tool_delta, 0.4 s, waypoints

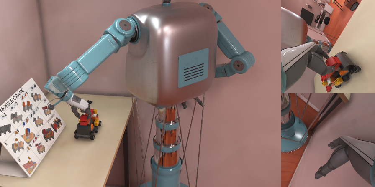R 298 994 1808, 41 91 -5, -78 38 51, 96, tips 15 -12 123, 21 106 124, 4 106 125. L -279 869 1477, 7 93 35, -99 2 15, 15, tips 15 -26 124, 15 -67 125, 7 -45 63. Base. Camera 982, 0 45 89, 100 1 0

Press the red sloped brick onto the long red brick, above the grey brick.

R500500499t500500500i500500500 L499501500500500500502t500502500i500498500m500500500 B500500500
